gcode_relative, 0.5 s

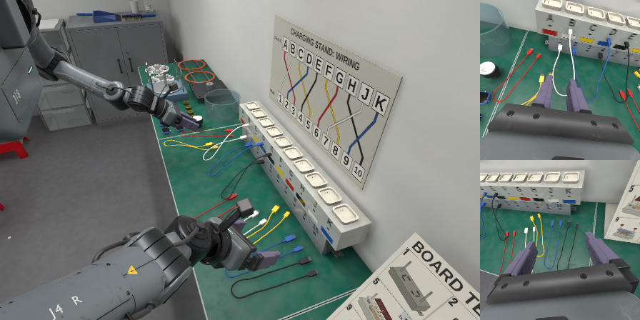R 459 -314 196, 72 27 -64, 35 -94 0, 94. L 460 277 147, 79 0 -62, 0 -100 0, 30. Base. Camera 294 -663 713, 27 74 -61, 94 -34 1

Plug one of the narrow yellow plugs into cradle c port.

T2 G91 G1 X-21.7 Y23.0 Z-4.2 A0.1 B1.5 C-0.1 S29.5
